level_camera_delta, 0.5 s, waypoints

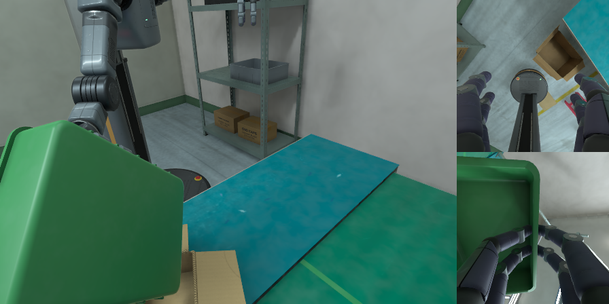R -165 180 296, 94 -33 -11, -9 -54 84, 0, tips 22 -8 174, 22 9 175, -22 8 175, -22 -9 175. L 71 58 1112, 0 100 0, -9 0 -100, 151, tips 22 88 176, 22 -88 176, -22 -88 176, -22 88 176. Camera 467, -3 50 87, 100 6 0

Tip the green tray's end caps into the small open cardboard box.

R466504504495497476500t500524486i500468482m500471484r500538475 L500500500
